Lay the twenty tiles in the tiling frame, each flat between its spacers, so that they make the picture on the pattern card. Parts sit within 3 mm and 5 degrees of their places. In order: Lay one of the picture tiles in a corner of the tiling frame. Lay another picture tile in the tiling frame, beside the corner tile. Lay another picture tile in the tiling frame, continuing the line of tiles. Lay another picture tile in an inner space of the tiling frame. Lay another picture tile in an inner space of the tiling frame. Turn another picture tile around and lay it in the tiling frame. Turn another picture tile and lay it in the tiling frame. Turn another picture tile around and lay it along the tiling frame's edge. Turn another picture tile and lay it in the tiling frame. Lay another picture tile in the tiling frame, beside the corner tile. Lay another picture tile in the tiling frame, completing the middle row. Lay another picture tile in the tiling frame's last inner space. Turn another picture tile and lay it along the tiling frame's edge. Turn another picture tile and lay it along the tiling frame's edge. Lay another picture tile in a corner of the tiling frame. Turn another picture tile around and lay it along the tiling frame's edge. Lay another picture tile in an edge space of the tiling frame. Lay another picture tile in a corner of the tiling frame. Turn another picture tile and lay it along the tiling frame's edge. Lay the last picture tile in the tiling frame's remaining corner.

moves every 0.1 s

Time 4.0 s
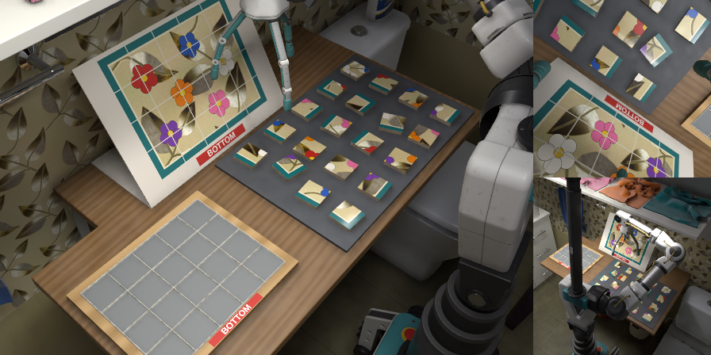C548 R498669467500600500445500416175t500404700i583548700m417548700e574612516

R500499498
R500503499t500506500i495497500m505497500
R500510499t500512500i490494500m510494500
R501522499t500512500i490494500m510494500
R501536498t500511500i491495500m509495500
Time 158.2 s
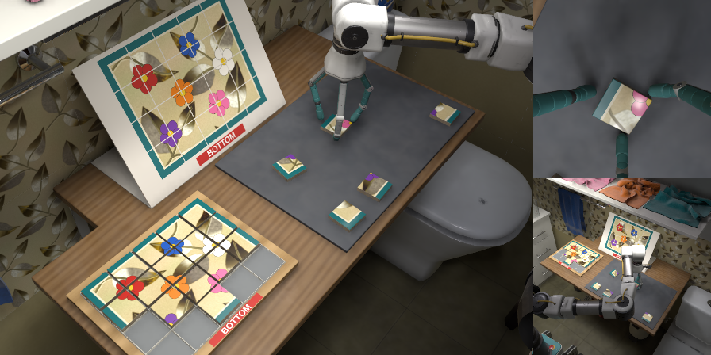C548 R539712480500600501581500441068t500460700i536520700m465520700e625643448

R500501498t500505500
Rt500505500i496497500m505497500
Rt500505500i496497500
Rt500505500i499500500m505497500
Rt500501500m501499500
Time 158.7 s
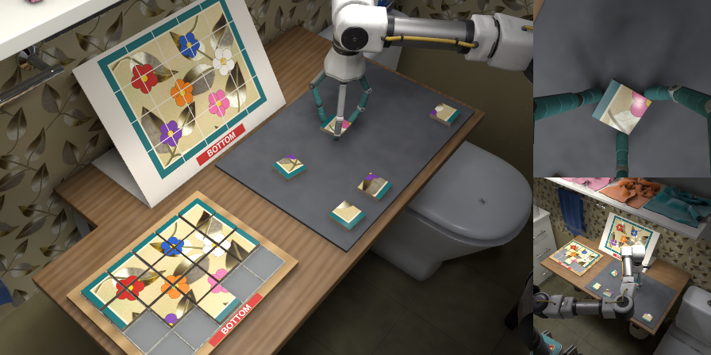C548 R539712480500600500581500441057t500468700i531518700m468519700e625643448

Rt500504499i494497499m507496499
Rt500505499i491494498m509495498
Rt500506499
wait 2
R499491496501504500500
R497483491500510500500
R491472478500520500500
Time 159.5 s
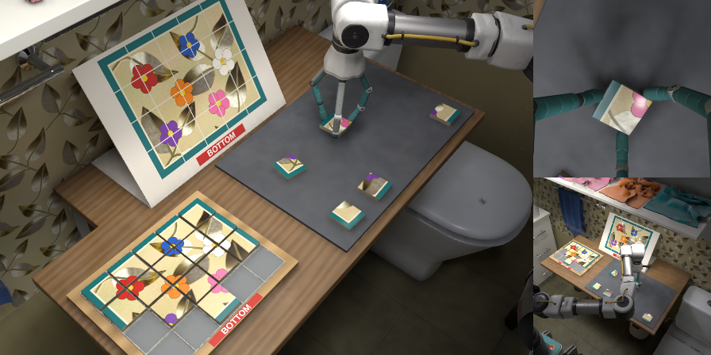C548 R538709479500600500577500436055t500469700i530517699m469518700e625643448

R485467465499529501500e492487500
R480473454498538501500e489487499
R477483449497544501500e487489500
R476493446497547500500e485491500
R475497446496548500500i491497499e484491500
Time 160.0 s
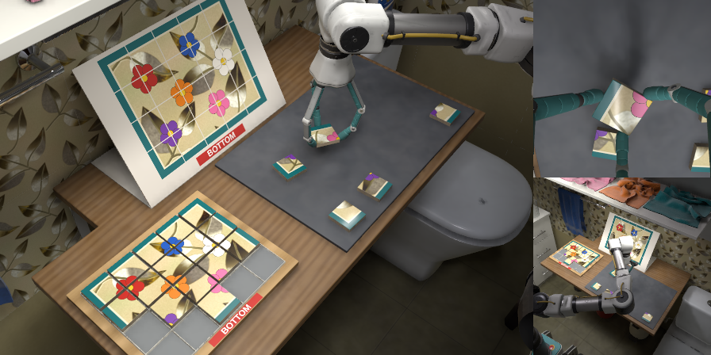C548 R528701459498600498527499404055t500469700i530517699m469518700e621637448

R476498446496549500500
R476498445496549500500
R476498446496549499500
R475499445495549499500e477491499
R476499445495549499500e477487497
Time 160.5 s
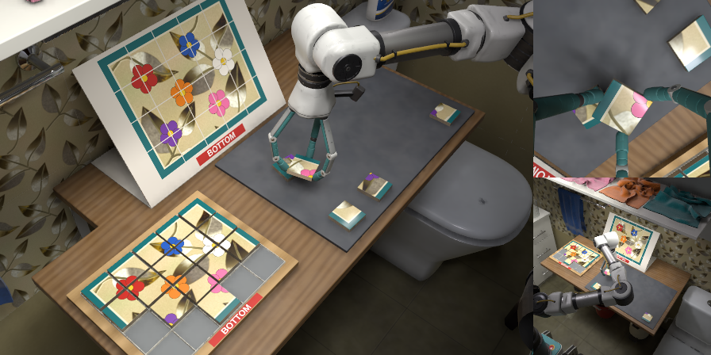C548 R518701438497600495462494408055t500469699i530518700m469518700e612633447

R476498445495549499500
R476499446495549499500i492495498m509497498
R475498446495549499500
R476498446494549498500
R476498445494549498500e470485492
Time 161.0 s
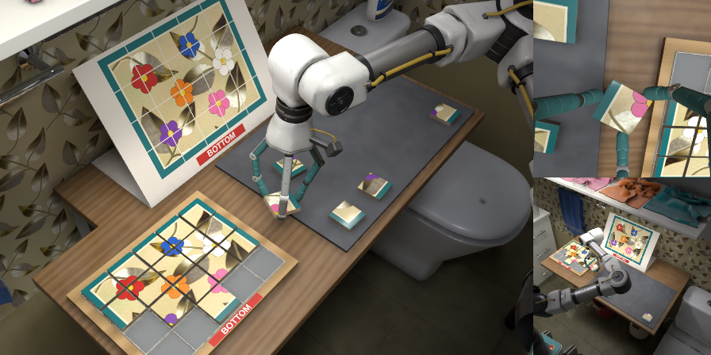C548 R506701413493599491407491464055t500469699i530517700m470518699e600627445

R476500446493549497500e468484490
R476500445493549497500e467483488
R476502445493549497500e467485487
R476503447494548497500
R478504452494544497500
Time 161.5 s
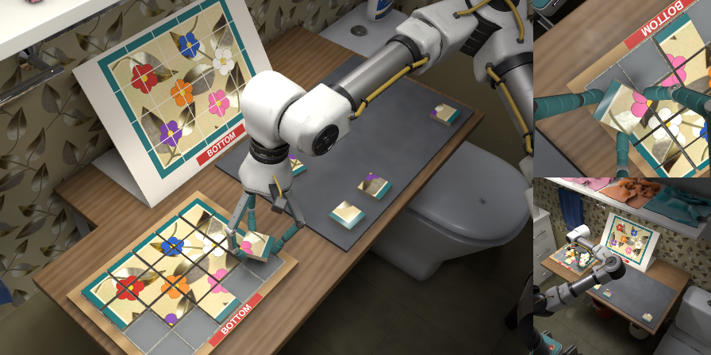C548 R495702389491599488407496536055t500469699i530517700m470518699e584619440

R482505458494537498500
R487506469495527498500i491497498m508496499
R492507479497518499500
R496504489498510499500
hold
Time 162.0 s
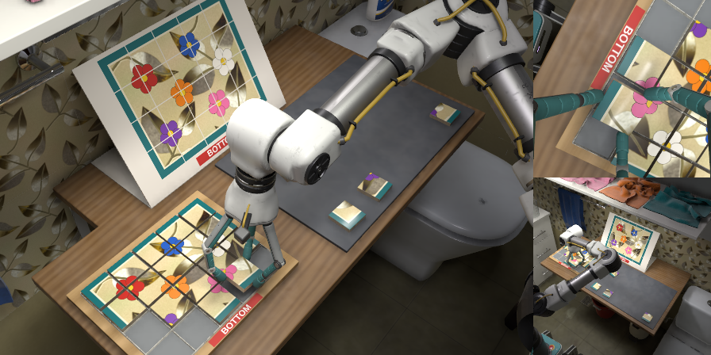C548 R490705379489598486424501565055t500469699i530518700m469518700e575617435

hold
R500499498500500501500
hold
hold
hold
R501504499500499500500t500504499i493497499m508497499e501499500
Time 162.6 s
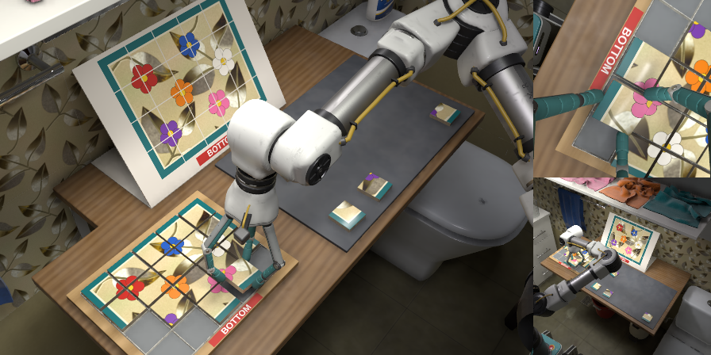C548 R489705379489598486424500565055t500469699i530518700m469518700e575617436

R501509498500497500500t500503499i494497499m507498499e499503501
R501511498t500502499
R500510498i494498499m506498499
R500506499
Rt500502500i496499499m504498499
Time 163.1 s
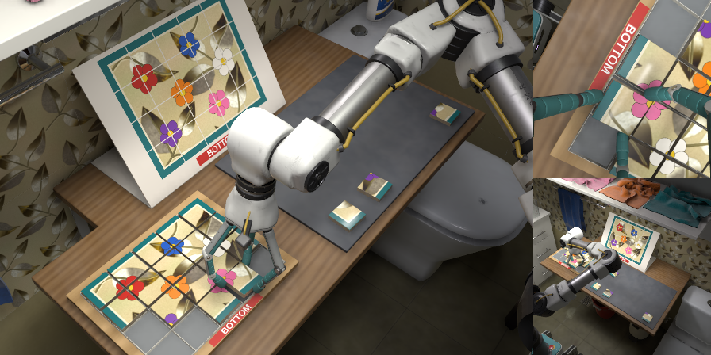C548 R490709379489598486422500563056t500469699i530518700m469519700e574618436

R501499498t500501500i499499500m502500500
R501498498t500499500i501500500m500501500
R500497499t500498500i501500500m499501500
Rt500498500i501501500m498501500
R500498499t500497500i502501500m498501500
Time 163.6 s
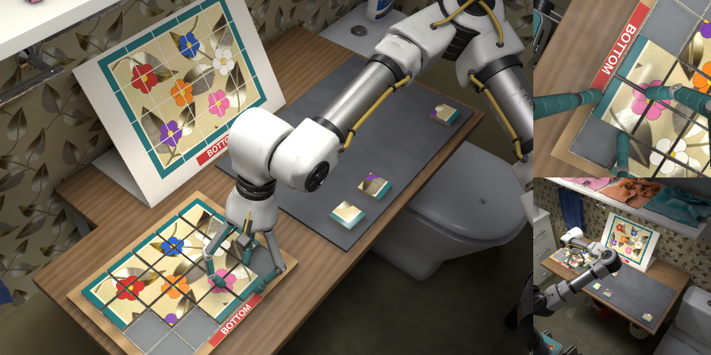C548 R490709379489598486422500563059t500467699i532518700m468520700e574618436

Rt500492500i505503500m495502500
Ri504502500m497501500
Ri502501500m499500500
R500495499
R500489499
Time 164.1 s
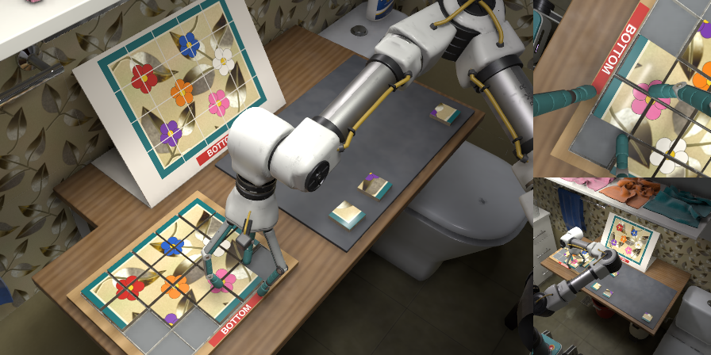C548 R490708379489598486422501563069t500459699i536521700m464521700e574618436

R503484501501500500500
R508483506
R517485516501500499500
R529487528501500499500
R541490540501500499500e551505517
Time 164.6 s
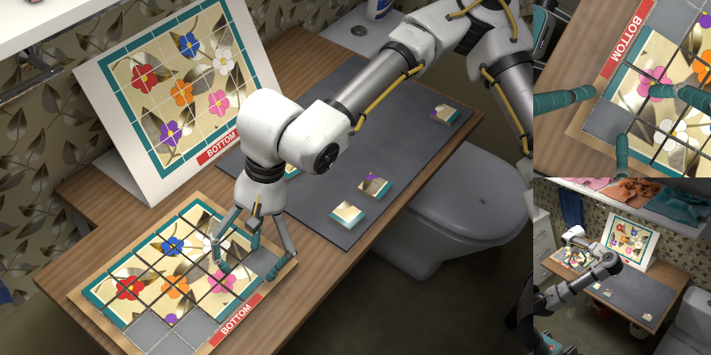C548 R495702384490599487422500563069t500459699i536521700m465520700e581617438

R550493549502500498500e563509519
R556496554502500498500e569516518
R558498557503500498500e572521515
R558498558503501498500e571526511
R558499557503501497500e568527506
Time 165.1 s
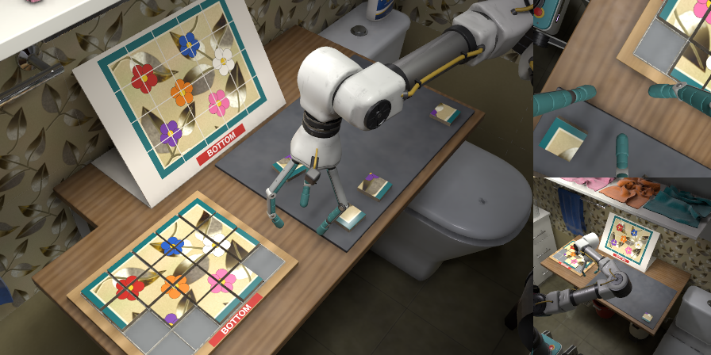C548 R518701408491599489422500563069t500459699i536521700m465520700e612624445

R557499557503500497500
R558499557503500497500
R558498558503500497500
R558499558503500497500
R558499558503500497500
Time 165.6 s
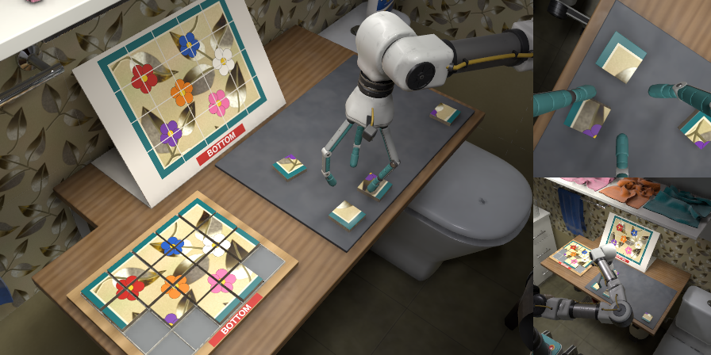C548 R544701433494599492423500563069t500459699i536521700m465520700e640639444

R558499558503500497500
R558498558503501497500
R558498558504501497500
R558499558
R558499558504500497500e525524485
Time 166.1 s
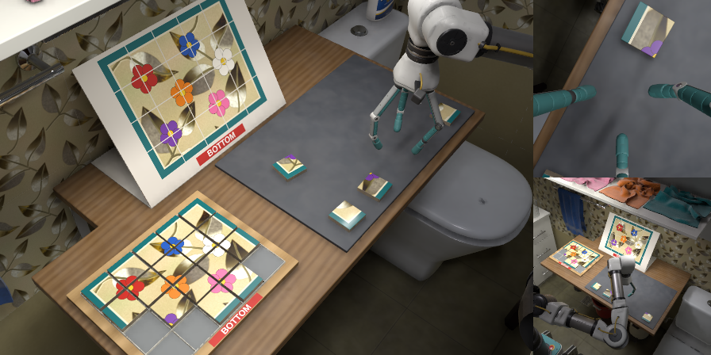C548 R569701459496600495423500564069t500459699i536521700m465520700e657653437

R558500559e520522486
R558501559503500497500e516519489
R555502555503500498500e512516491
R549504548503500497500
R539505538
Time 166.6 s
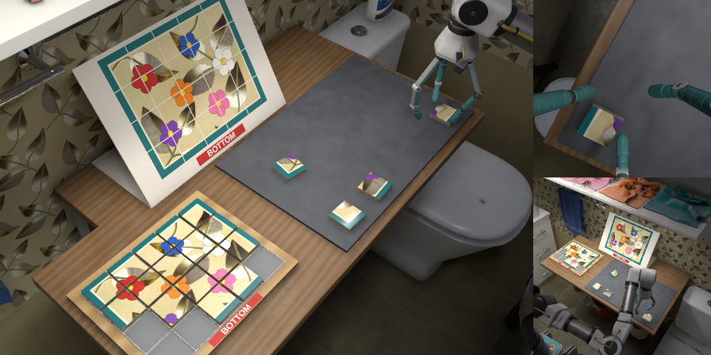C548 R594702483498600498423500564069t500459699i536521700m465520700e665661432

R527505527503501498500
R516504516
hold
R502499502
hold
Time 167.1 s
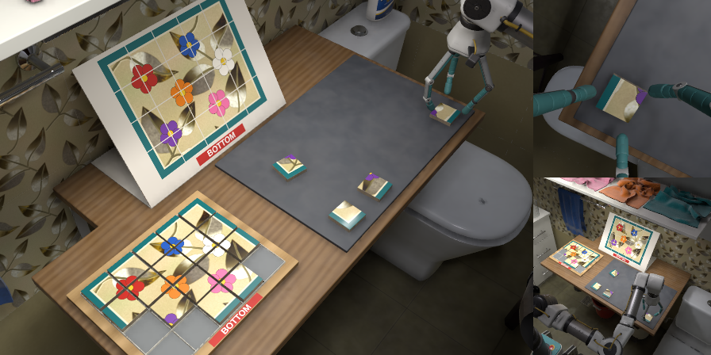C548 R602704491500600500423500564069t500459699i536521700m465520700e666662431

hold
hold
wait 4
R500506498500499500500
R501514497500498500500
R501518497
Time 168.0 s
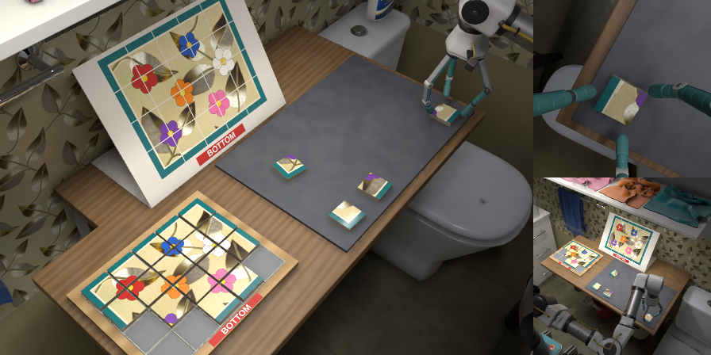C548 R602707491500600500422500563069t500459699i536521700m465520700e666662431

R501516498
R500510498
R500506499t500502501i497498500m503498500
Rt500505501i495497500m504497500
R501501499t500505500m505497500
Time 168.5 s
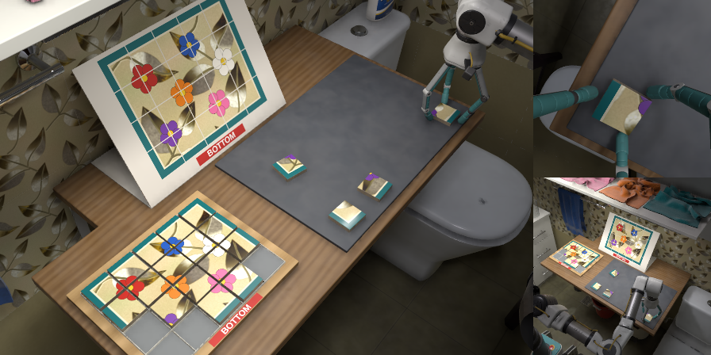C548 R602712491500600500422500563062t500463700i532519700m467519700e667663430

Rt500506500i495497500m505497500
R500499498t500506500i495497500m501500500
Rt500505500i499499500
Rt500501499i499499499m502500499
Rt500505498i493496498m509495498
Rt500506499i491495498m510494498
hold
Rm508496499
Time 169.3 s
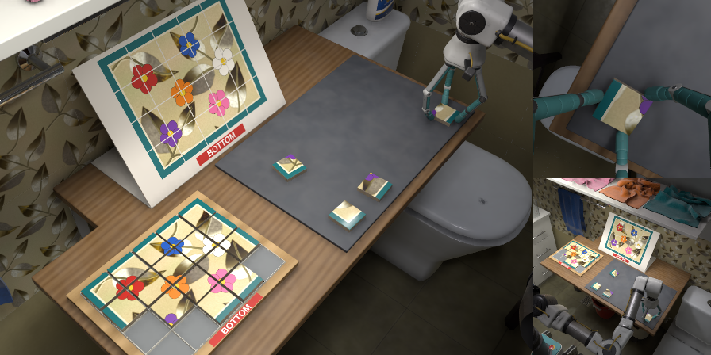C548 R602712491500600500422500563055t500469699i530518699m470517699e667663430

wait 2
R498491496
R493482490
R478472476
R464467460501500499500
R452473448
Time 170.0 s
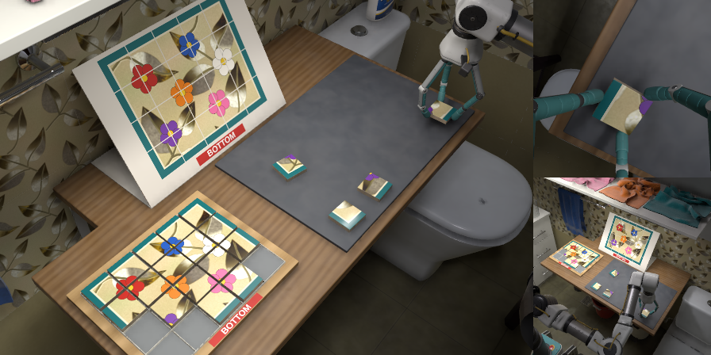C548 R595705485500600501422499563055t500469700i530518699m469517700e666661431

R446483441501500498500
R443492438
R442497437501500499500
R442498437501501499500
R443499437501501499500
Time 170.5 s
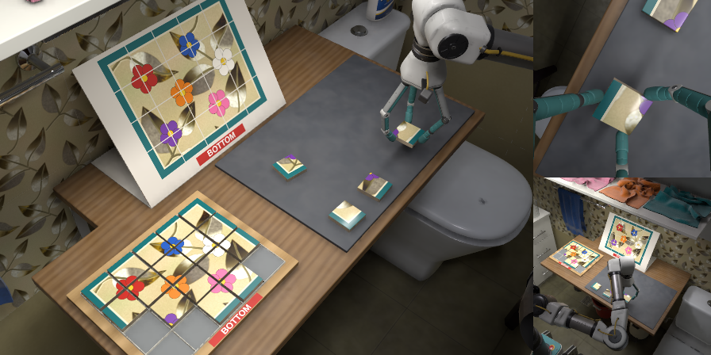C548 R571701459503600504422500563055t500469700i530518699m469517700e655651438

R442499437
R443499437501500500500
R443498437501500499500e444454512
R443498438i491497499m509496498e437449507
R443498439501500499500e433449502
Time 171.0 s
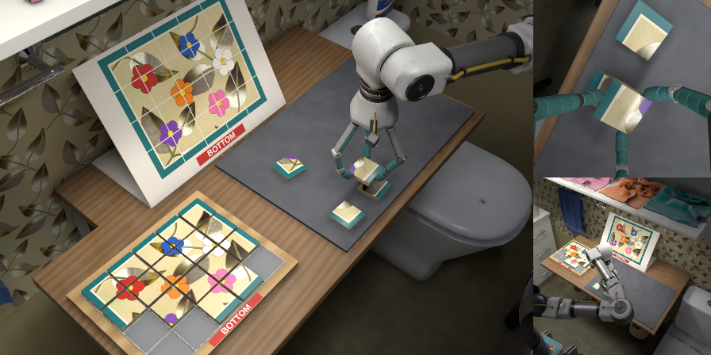C548 R546700433506600506423500564055t500469700i530518699m469517700e631634445

R443499438e428460498
R442499438501500500500e424465493
R442498438501501500500e421469487
R442498437501501500500e420474481
R443499438501500499500e420479475
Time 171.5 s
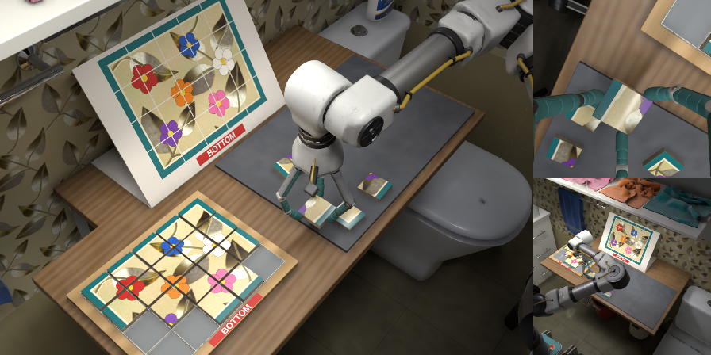C548 R520700408508599509423500564055t500470700i530518700m469517700e596616441

R443499438m509497498e423483470
R443499438501500500500e425488465
R443499437501500500500e426492459
R443501437501500500500e429497455
R442502438501500500500t500502499e433502452
